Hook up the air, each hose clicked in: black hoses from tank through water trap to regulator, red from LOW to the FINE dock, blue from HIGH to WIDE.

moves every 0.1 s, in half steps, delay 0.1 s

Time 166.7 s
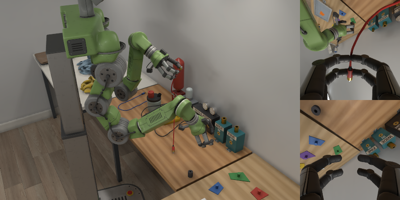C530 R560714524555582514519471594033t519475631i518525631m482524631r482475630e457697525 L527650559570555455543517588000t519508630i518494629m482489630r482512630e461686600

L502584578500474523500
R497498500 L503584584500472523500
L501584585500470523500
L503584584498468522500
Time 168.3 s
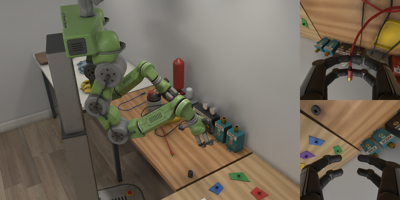C530 R560714525555582514519471594033t519475631i518525631m482524631r482475630e457697525 L529713612563577494461538584000t519508630i518494629m482489630r482512630e424705621

hold
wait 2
L500498500
hold
L500498500
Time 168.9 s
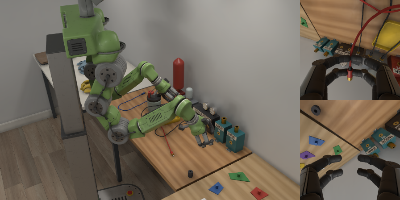C530 R560714525555582514519471594033t519475631i518525631m482524631r482475630e457697525 L529713612563578494461538584000t519508630i518494629m482489630r482512630e424705621

hold
hold
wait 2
R497504500499504507500t500497500i500503500m500503500r500497500
R498512503500508516500
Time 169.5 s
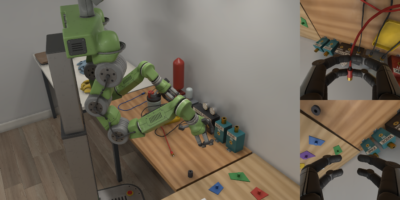C530 R560714525555582514519471594033t519475631i518525631m482524631r482475630e457697525 L529713612563578494461538584000t519508630i518494629m482489630r482512630e424705621

R496518505502512527500
R492524507501518534500
R482530516502526540500
R469532529504534544500
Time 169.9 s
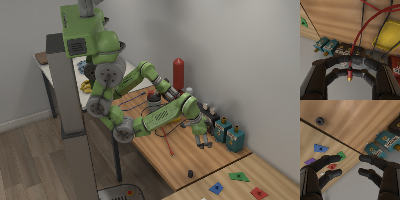C530 R559719525541591510533476591039t519472631i518527631m482527631r482473630e464695524 L529713612563578494461538584000t519508630i518494629m482489630r482512630e424705621

R450526544503540541500
R431520555504546534500
R415512565506548525500
R409506570505546517500
